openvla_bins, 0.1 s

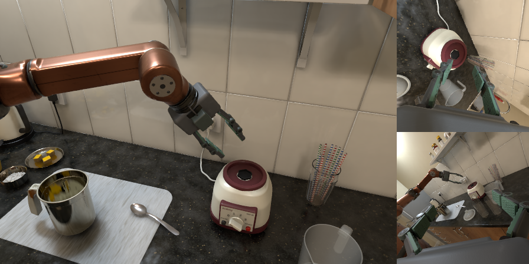R 233 300 150, -20 -46 86, 92 22 33, 138. L 75 26 676, 56 50 66, 75 -65 -14, 57. Camera 672, 1 -84 -53

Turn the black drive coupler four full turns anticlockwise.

128 128 128 128 128 128 255 136 133 133 129 131 151 105
